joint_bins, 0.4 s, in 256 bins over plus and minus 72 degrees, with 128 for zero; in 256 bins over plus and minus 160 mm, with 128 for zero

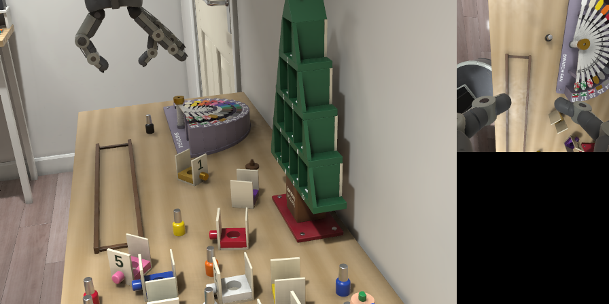R joints -41 42 -48 98 19 65 -8, 624 65 204, 1 0 -100, 86 -51 1, 61, tips 0 -43 168, 30 124 158, 0 41 169, -30 119 162. Torso joints 817. Camera -6 -944 513, 61 68 -41, 72 -69 -6

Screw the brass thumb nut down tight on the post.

124 122 126 138 129 123 128 100 128 128 128 128 128 128 128 128 128 128 130 127 128
